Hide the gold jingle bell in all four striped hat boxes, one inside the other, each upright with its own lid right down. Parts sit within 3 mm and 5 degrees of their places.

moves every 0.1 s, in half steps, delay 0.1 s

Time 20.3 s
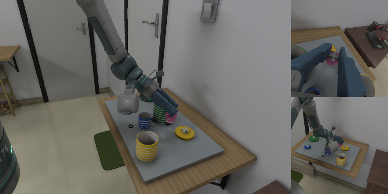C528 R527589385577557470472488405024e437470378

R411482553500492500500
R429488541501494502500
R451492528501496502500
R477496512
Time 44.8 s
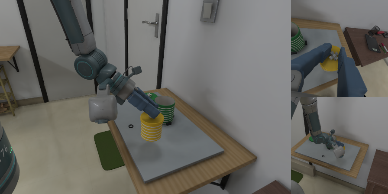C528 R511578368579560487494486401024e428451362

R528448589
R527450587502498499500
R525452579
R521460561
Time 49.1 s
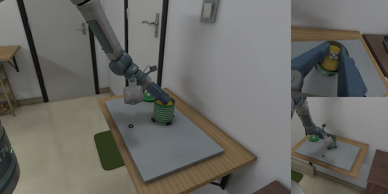C528 R527593412579560487494487401028e433474388

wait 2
R499476498
R496456502
R492450520
R483464541501500497508
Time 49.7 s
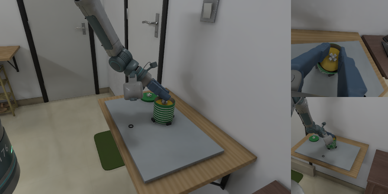C528 R527588413579560487494487401028e432472387

R475488574502498495500
R468506595503498494512
R465522606503498494500
R465528606503500492500
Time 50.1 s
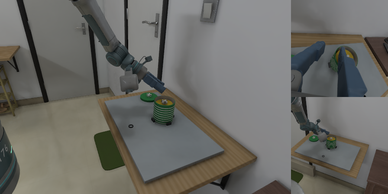C528 R522587429581557489494488401042e427473393

R464536604503500492500
R465538602503498494500
R467542596503498494500
R471544587502498495500
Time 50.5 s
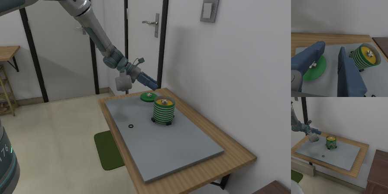C528 R515594450584554489494490401042e423485406

R477544564503498496500
R486536534
R494520510502498499500
R498506501
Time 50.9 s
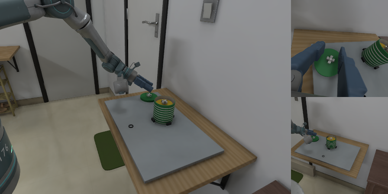C528 R512603461585552490494491401042e419498413

hold
hold
hold
R501510497500500500496
R501520497500500500493
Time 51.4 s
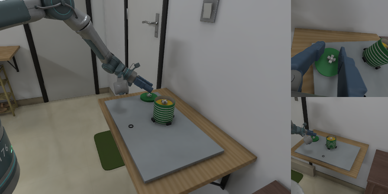C528 R512604462585552490494491401042e419500414

R501526497
R501518497502500499494
R498514496
R498510496
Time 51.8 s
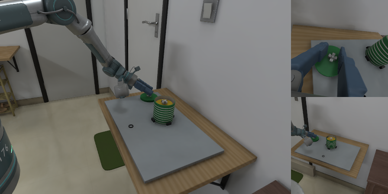C528 R512609462585552490494491401033e420504415

hold
R499500498
hold
R498496496500500500483
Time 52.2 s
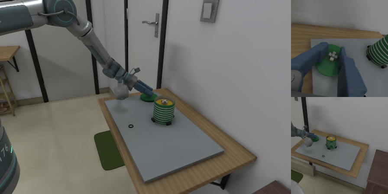C528 R512610462585552490494491401033e420505415

hold
hold
hold
R499498498
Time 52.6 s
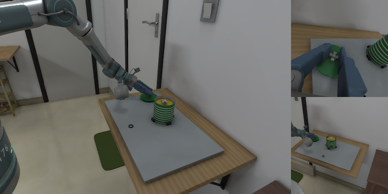C528 R512610462585552490494491401024e420505415

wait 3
R499468494
R499438485
R501410463500500500500
R502408438
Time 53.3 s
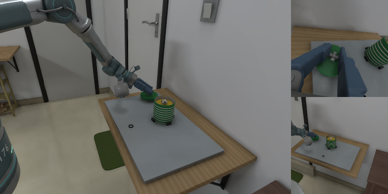C528 R512605461585551491494491401024e420500414

R504414417
R505426401497502499500
R505440392
R505448389
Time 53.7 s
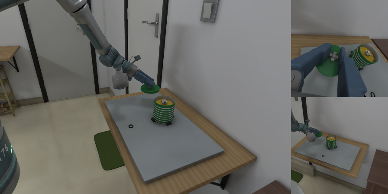C528 R512588446585551491495491401024e420480405

R506460386498502501500
R506472391
R504496417
R503514449
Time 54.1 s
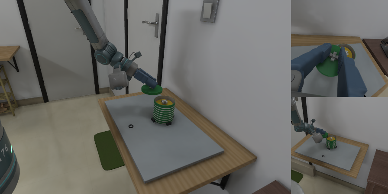C528 R514580425585552490495490401024e422467393

R500518478
R498506492497500499500
hold
R499496498500500500500
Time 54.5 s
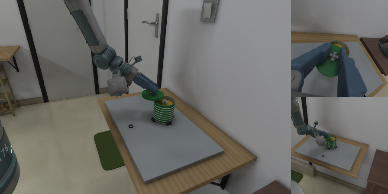C528 R514583418585551489494489401024e424467391

hold
hold
hold
hold
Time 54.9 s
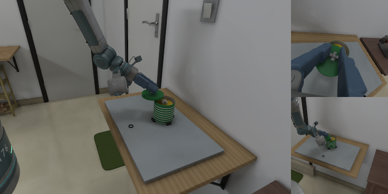C528 R514583418585552489494489401024e424467391

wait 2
R515496490
R534498482
R551498473
R558498472
R549496477
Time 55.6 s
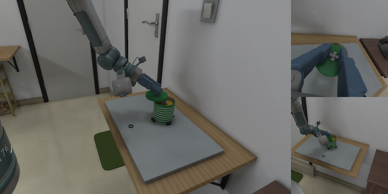C528 R520583416585552489494489401024e427468389

R532498483
R513502491
R503506496
R499510498
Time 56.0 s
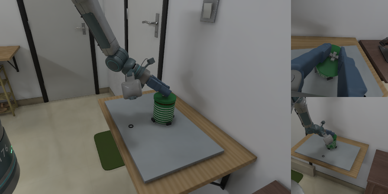C528 R527583412585552489494489401024e431470386

R499510498
R498512496
R498514496
R498516496
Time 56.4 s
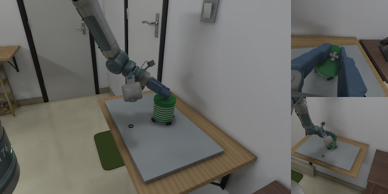C528 R527586412585552489494489401024e432472387

R499514498
R498510496
hold
hold
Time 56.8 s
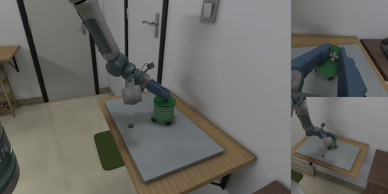C528 R527588413585551490494490401024e433473388

hold
R498500496
R499496498498500501510
R499494498498500501508
hold
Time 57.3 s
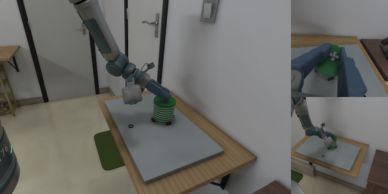C528 R527588413585551489494489401029e433473388

hold
R498494496500500500513
R498480496
R491462496
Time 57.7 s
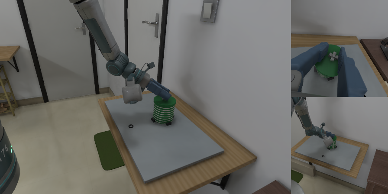C528 R527587412585552489494488401032e432473388

R468442499502500504500
R444434500502500508500
R427434502501502511500
R426444500500502513500
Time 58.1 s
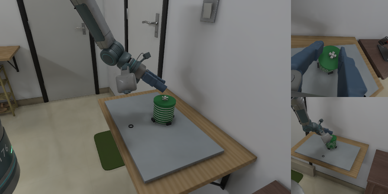C528 R520576413583554490495489401045e426464385

R439460500499502512500
R459474499499502507500
R478490498
hold
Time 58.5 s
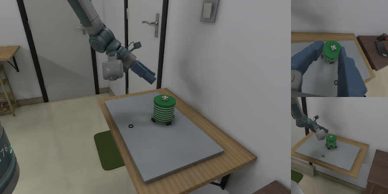C528 R509569414580559489494489401045e417453382

R498498496
hold
hold
hold
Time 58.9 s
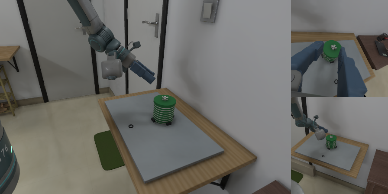C528 R509569414579560488494488401045e417453382

hold
hold
hold
hold
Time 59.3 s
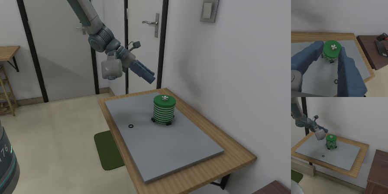C528 R509569414579560488494488401045e417453382

done
